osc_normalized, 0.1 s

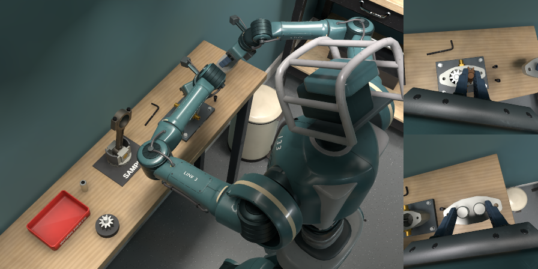R 542 -281 112, 49 6 -87, 11 -99 0, 61. L 524 -68 119, 50 -13 -85, -23 -97 1, 13. Base. Camera -155 707 1320, 37 -46 -81, -74 -67 4

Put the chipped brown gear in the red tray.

[0.000, 0.000, 0.000, 0.000, 0.000, 0.000, 0.07, -0.028, 0.112, 0.023, -0.006, 0.004, 0.048, 0.99, 0.000, 0.000, 0.000]
